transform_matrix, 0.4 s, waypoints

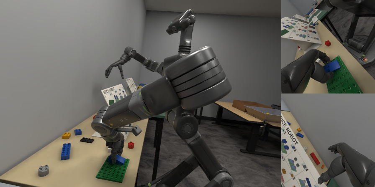R 389 -297 320, 0 0 -100, 97 23 0, 96, tips 15 -12 123, 21 106 124, 4 106 125, -13 107 122, -28 104 102. L 313 242 27, 1 -1 -100, 23 97 -1, 25, tips 16 -24 124, 23 -65 124, 7 -64 123, -10 -42 56, -22 -42 51. Base. Camera 290 777 390, -10 -98 -16, -99 8 10
right matrix: -0.234 0.972 -0.003 0.389 0.972 0.234 0.004 -0.297 0.004 -0.002 -1.000 0.320; gripper: 0.096; thumb: 0.015 -0.012 0.123; index: 0.021 0.106 0.124; middle: 0.004 0.106 0.125; ring: -0.013 0.107 0.122; little: -0.028 0.104 0.102
left matrix: -0.973 0.231 0.006 0.313 0.231 0.973 -0.007 0.242 -0.008 -0.006 -1.000 0.027; gripper: 0.025; thumb: 0.016 -0.024 0.124; index: 0.023 -0.065 0.124; middle: 0.007 -0.064 0.123; ring: -0.010 -0.042 0.056; little: -0.022 -0.042 0.051
base: 0.000 0.000 0.000

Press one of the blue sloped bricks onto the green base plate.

right matrix: -0.234 0.972 -0.005 0.391 0.972 0.234 0.003 -0.297 0.004 -0.005 -1.000 0.320
left matrix: -0.973 0.230 0.000 0.312 0.230 0.973 -0.005 0.244 -0.002 -0.004 -1.000 0.014; gripper: 0.011; thumb: 0.015 -0.024 0.124; index: 0.024 -0.063 0.124; middle: 0.008 -0.063 0.123; ring: -0.011 -0.042 0.056
